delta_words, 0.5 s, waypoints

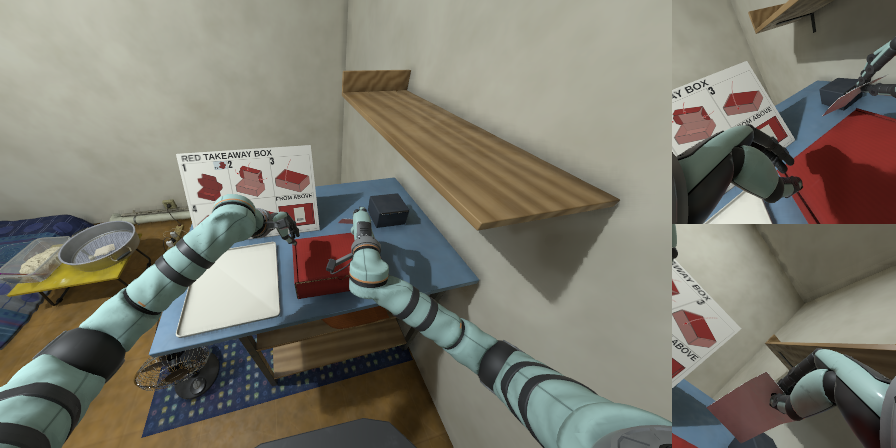R 65 404 461, -1 57 82, 6 -82 57, 0, tips 12 34 104, 16 42 105, 4 43 104. L -102 438 419, 43 90 1, 2 0 -100, 15, tips 13 -25 104, 18 -53 105, 4 -53 105. Base. Head -11 36. Camera 1387, 1 68 74, 100 -2 0

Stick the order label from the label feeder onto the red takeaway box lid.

R left 35 down 9 near 51 tipaway 0t501510496i501492497m500497498 L right 0 close 1t500500500i500501500m500500499 B500500500
